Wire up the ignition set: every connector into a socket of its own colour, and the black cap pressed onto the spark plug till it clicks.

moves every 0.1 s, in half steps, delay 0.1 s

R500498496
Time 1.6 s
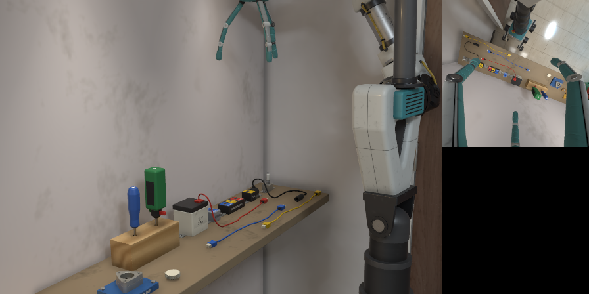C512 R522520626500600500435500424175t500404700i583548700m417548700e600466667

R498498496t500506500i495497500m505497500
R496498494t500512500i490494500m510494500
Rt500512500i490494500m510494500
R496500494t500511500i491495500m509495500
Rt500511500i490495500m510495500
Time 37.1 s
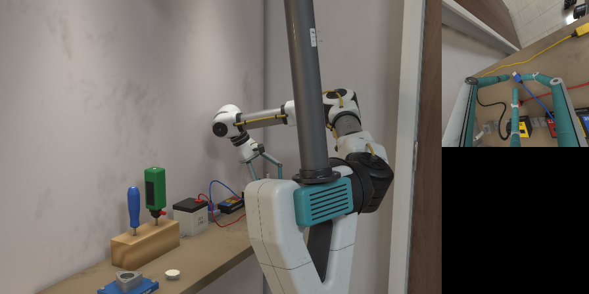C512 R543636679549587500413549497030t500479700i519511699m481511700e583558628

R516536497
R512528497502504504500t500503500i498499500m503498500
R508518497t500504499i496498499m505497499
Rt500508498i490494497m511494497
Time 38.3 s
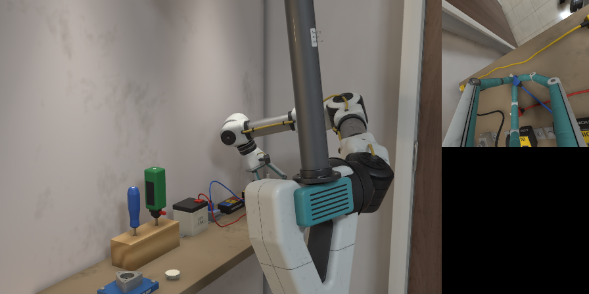C512 R545643679547588499412547500013t500489697i514505698m488505697e586560628

Ri483494494
R500492498
R500482498
R500464498
R500446496
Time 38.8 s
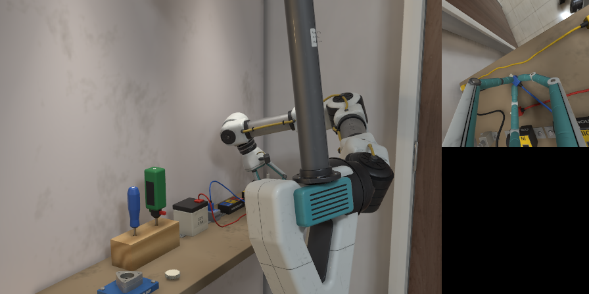C512 R545641679547588499412547500013t500489697i514505698m488505697e587559628

R500434496
R500432496
R500444496
hold
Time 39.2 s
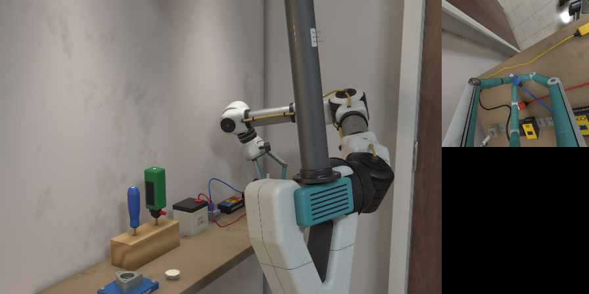C512 R545631679546589499411546500013t500489697i514505698m488505697e587556627

hold
R500494498
hold
hold
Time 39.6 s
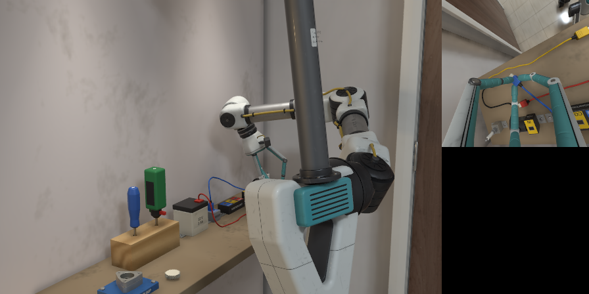C512 R545629679547588499412547500013t500489697i514505698m488505697e587555626

R490480493507502509500e512490495
R483462491512506521500
R479446486520508532500
R477444484521510538500
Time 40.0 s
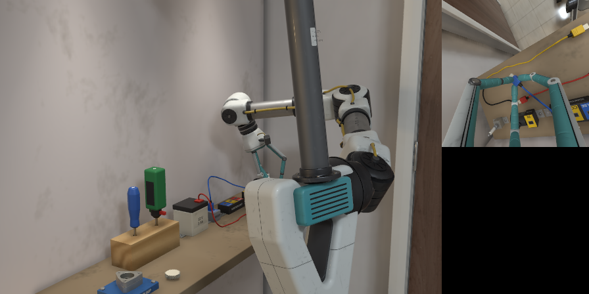C512 R542625678539592503408538505013t500489697i514505698m488505697e592553625

R477448486521512540500
R473452486521512542500
R469456486521512542500
R463462483521512542500
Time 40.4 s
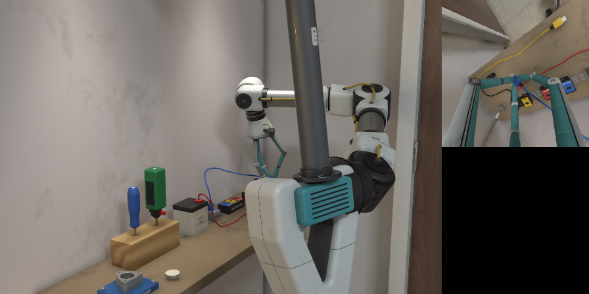C512 R537618677517598514402515515013t500489697i514505698m488505697e605553622

R459470483519512544500
R455478481517512543500i482495494e557524482
R455484481517512543500e558524480
R453490478517512543500
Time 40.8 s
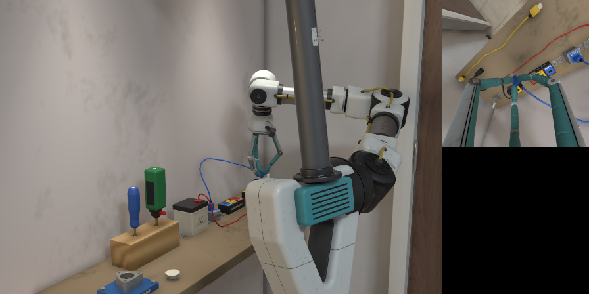C512 R528614675495597523403489522013t500489697i514505698m488505697e614557619

R451494480515512545500
R451496478515512545500
R451500480513512545500
R451504480513510545500
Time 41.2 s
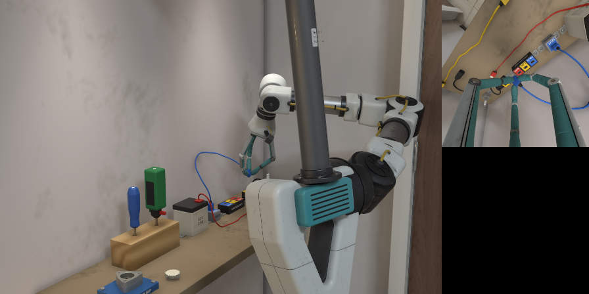C512 R519613673473590533411463526013t500489697i514505698m488505697e623563616

R451506480513510545500
R453510480513510547500
R455520481513510547500
R459528483511508547500
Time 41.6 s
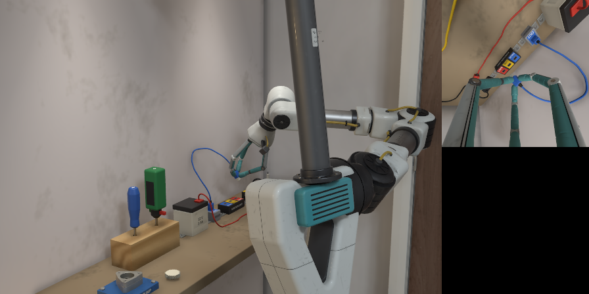C512 R510614671453578541425440528013t500489697i514505698m488505697e630571613

R467540488511508547500
R475548490509506547500
R484558493507504543500
R492562495507502537500
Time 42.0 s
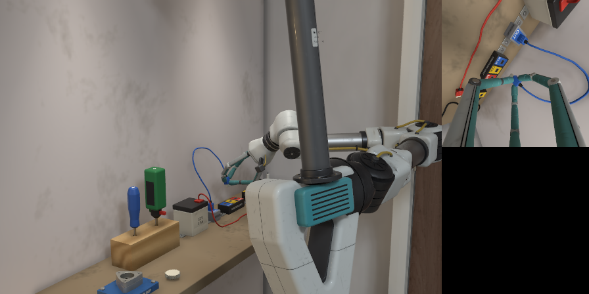C512 R504621670437561547445422528013t500489697i514505698m488505697e637579608

R494562496
R496556496503500512500
R496536496
hold
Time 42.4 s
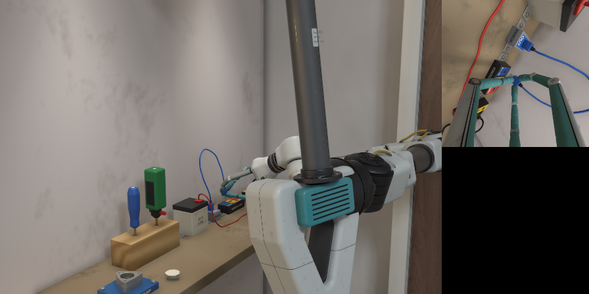C512 R503630670431554549453416526013t500489697i514505698m488505697e639583606

hold
R498498498
hold
hold
R502502498504500498500
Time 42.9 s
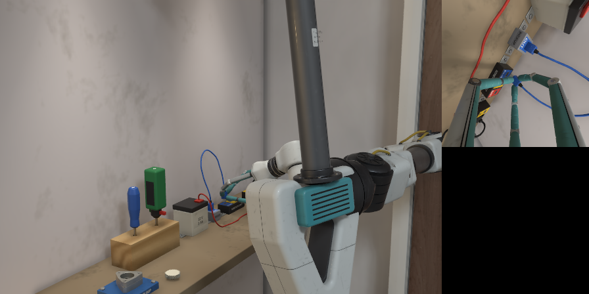C512 R503631670431553549453416526013t500489697i514505698m488505697e639583607

R504508498508502499500
R504512498
R502510498
R500506498
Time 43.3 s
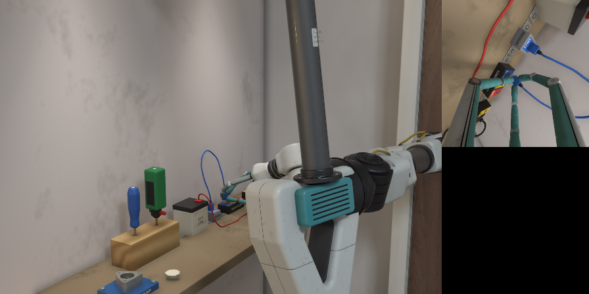C512 R503632671432552551453415524013t500489697i514505698m488505697e639584606

R500504498
R498502500
R496500500
R494500500i483493494m517497495
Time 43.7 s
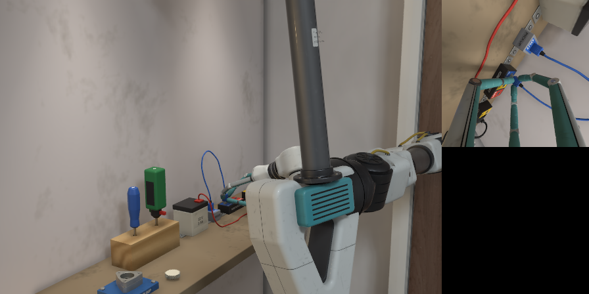C512 R503633671432552551453415524012t500490696i513506698m488503697e639584607

R494500502500500498500
R496498502496500494500t500505499
R496496500493500487500t500504499m517495494
R498494500487500481500i483492493m518495494
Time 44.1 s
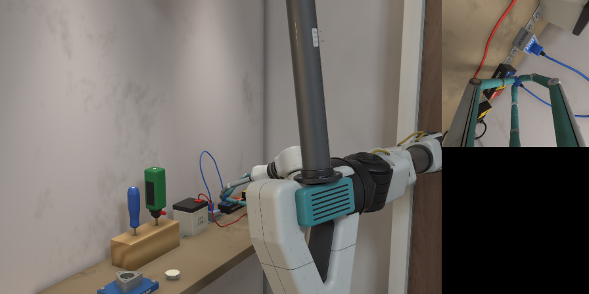C512 R503634671433554551452416524011t500491696i513506698m488505698e637583608

R498494498486500477500e474472522
R500492498482500473500
R500492496482500473500m518496494
R498494496484500475500t500502499i482492493
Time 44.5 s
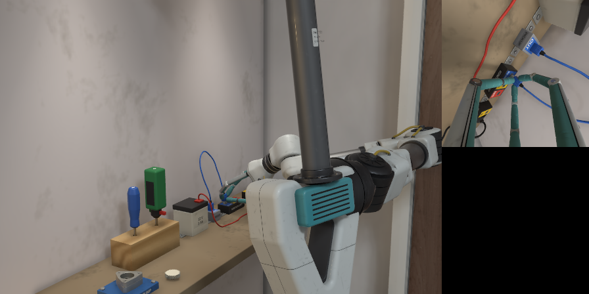C512 R503633671440566546441425531010t500493695i514505698m488504698e633578611

R498496498486500479500i481493493m518496493
R498496498491500485500t500499500i480494493m519496493
Rt500502499i483494494m515494494
hold
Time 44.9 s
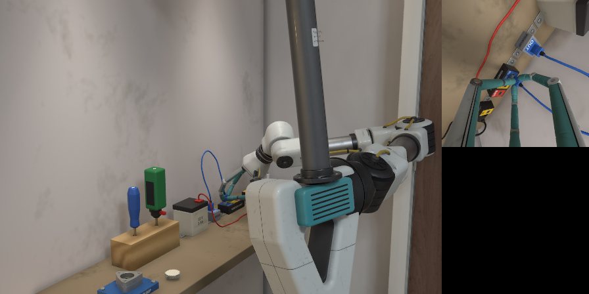C512 R503633671448575540434434536009t500494695i514505698m489504697e628574614

hold
Rt500501500
hold
Rt500508497i474489489m524490489
Rt500512495i469486486m529487486
R500502498i469486485m530487486
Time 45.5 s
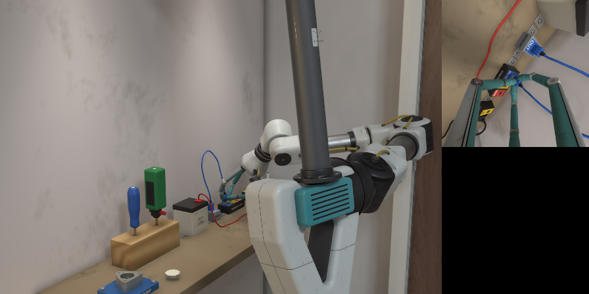C512 R503633671448576540433435536006t500497694i514504698m489503697e628574614

R500504498
R500506498i469487485
R500510498m530488486
R500512498t500509496
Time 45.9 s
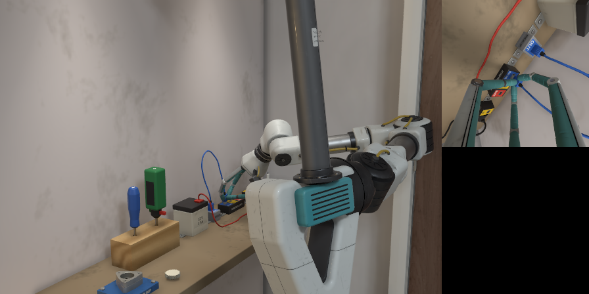C512 R503633671448575540433435536006t500498693i513504698m489503697e628574614

R500512498i468487485
R500514498t500508497m531487486
R500516498m531487485
R500518500
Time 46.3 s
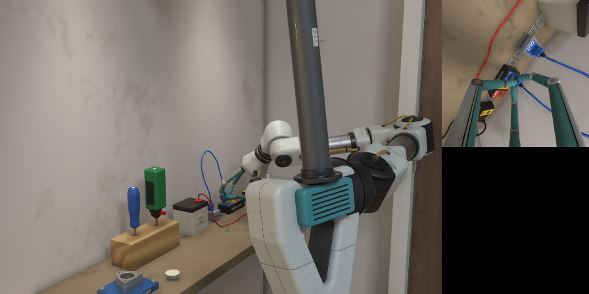C512 R503634670448575541433435536005t500499693i514504698m489504697e628574614

hold
Ri466488484m529485486
hold
Rt500506498i465489484
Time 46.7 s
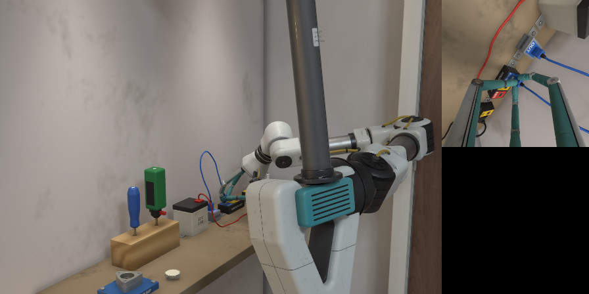C512 R503634670448575541433434535005t500499693i514503698m490505697e628575614

hold
Ri464490484m528484486
R502514502498500498500
R504512504498494498500i464491484
R504508506498490498500m529483486
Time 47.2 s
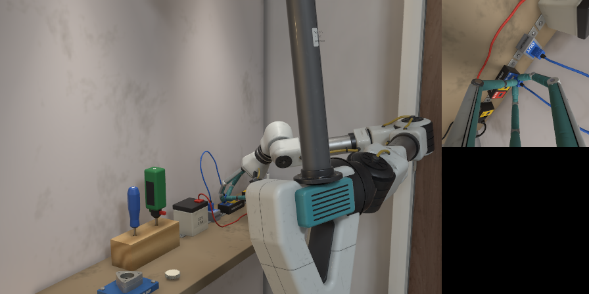C512 R503634670448575540433435535005t500499693i514504698m490505697e628575614

R502508502498504498500
R500510498498518498500
R498516496498516498500m531486485
R498518498500502500500i468486485m534489484
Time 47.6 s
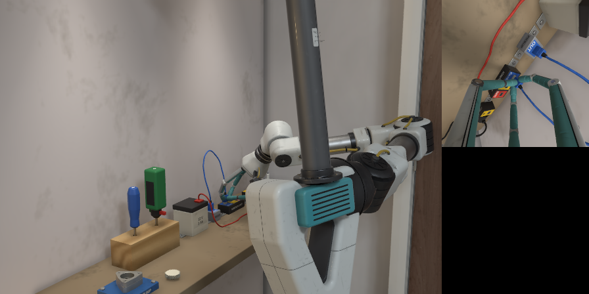C512 R503634670450576542434435538005t500499693i511507697m487502697e628574615

R500518500500494500500i469487486
Rt500505499i469486486m535489484
Ri470486486
Ri470485486m536490483
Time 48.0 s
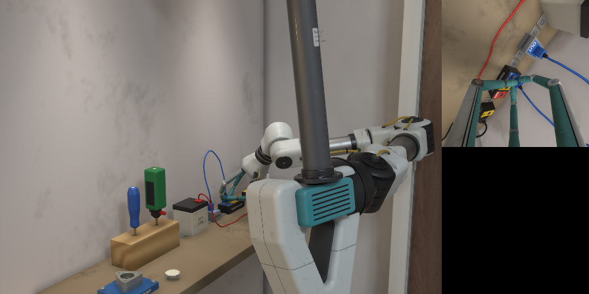C512 R503635670448575541433435535005t500499693i511507697m487502698e628575614

Ri470484485
Rm537490483
R498512500m537491483
R498504498
R498502498t500502499i484492494m519495493
